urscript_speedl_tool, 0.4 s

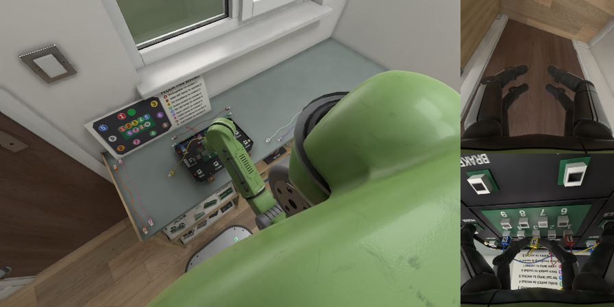R -72 687 429, -18 90 40, -85 6 -52, 126, tips 18 -98 131, 18 104 128, -18 9 145, -18 -22 147. L -632 585 -46, -39 87 31, -61 0 -79, 30, tips 18 23 147, 18 -23 146, -18 -23 147, -18 23 147. Base. Camera 731, 0 87 49, 100 0 0

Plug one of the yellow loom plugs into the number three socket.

speedl(in_tool([-0.005, 0.000, -0.008, 0.00, 0.00, 0.00]), a=5) # right
rq_move(0) # right
set_thumb([0.000, 0.000, 0.000]) # right
set_index([0.000, 0.000, 0.000]) # right
set_middle([0.000, 0.000, 0.000]) # right
set_ring([0.000, 0.000, 0.000]) # right
speedl(in_tool([0.000, 0.000, 0.000, 0.00, 0.00, 0.00]), a=5) # left
rq_move(195) # left
set_thumb([0.000, 0.000, 0.000]) # left
set_index([0.000, 0.000, 0.000]) # left
set_middle([0.000, 0.000, 0.000]) # left
set_ring([0.000, 0.000, 0.000]) # left
set_base([0.000, 0.000, 0.000])
